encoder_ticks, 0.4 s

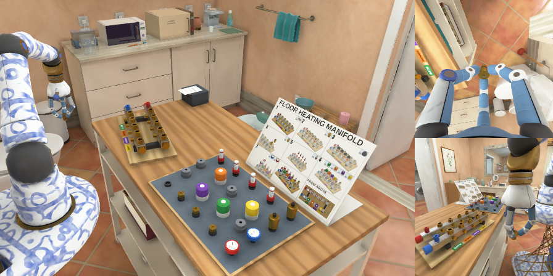R joints -60 42 -22 77 17 64 -73, 438 402 159, -1 2 -100, -32 95 2, 18, tips 0 -17 146, 15 8 146, -15 9 146. Torso joints 593. Base. Camera -293 -761 801, 73 45 -52, 53 -85 1
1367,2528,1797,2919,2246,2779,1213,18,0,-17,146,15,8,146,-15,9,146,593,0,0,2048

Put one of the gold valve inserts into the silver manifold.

1369,2532,1797,2914,2247,2781,1212,3,0,-10,143,6,4,142,-6,3,141,593,5,6,2036
